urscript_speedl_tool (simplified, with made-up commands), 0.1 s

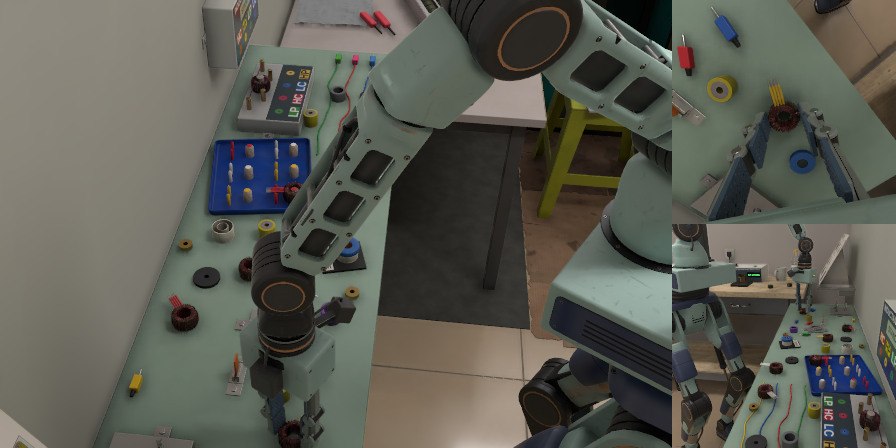R -50 892 599, 1 100 0, 82 0 -57, 39. Camera 933, 0 67 74, 100 -1 0

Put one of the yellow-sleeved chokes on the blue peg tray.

speedl(in_tool([0.027, -0.019, -0.161, 0.01, -0.01, -0.17]), a=5)
rq_move(254)
